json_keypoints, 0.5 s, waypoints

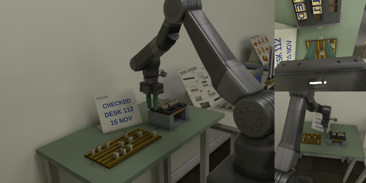R 631 -185 127, 0 0 -100, -100 0 0, 27. Base. Camera -202 784 609, 66 -69 -30, -73 -68 -6
{"arm": {"points": [631.3, -184.5, 246.6, 654.6, -184.9, 126.6, 607.8, -184.9, 126.6]}, "base": [0.0, 0.0, 0.000]}

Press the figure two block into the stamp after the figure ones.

{"arm": {"points": [631.7, -90.3, 190.4, 655.0, -90.4, 70.4, 608.1, -90.5, 70.4]}}
